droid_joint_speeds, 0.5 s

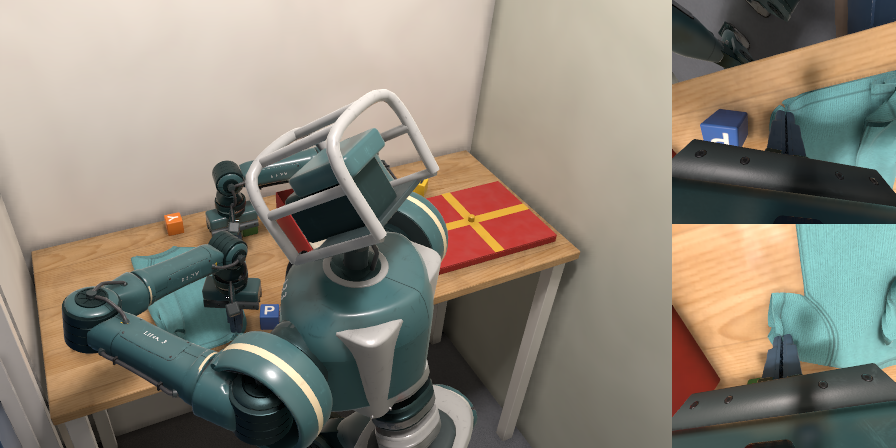R joints 82 49 -86 98 -95 89 -96, 478 -238 22, 0 0 -100, 57 82 0, 2. L joints 93 7 -101 107 -90 79 -143, 331 -49 16, 0 -1 -100, 89 46 -1, 1. Torso joints 290. Base. Camera -323 677 1033, 39 -69 -61, -86 -51 2

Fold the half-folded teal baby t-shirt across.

[0.15, -0.19, 0.04, -0.15, 0.10, 0.23, 0.03, 1.00, 0.00, 0.12, 0.07, 0.04, 0.06, -0.03, 0.11, 1.00, 0.000, 0.000, 0.000, 0.000]
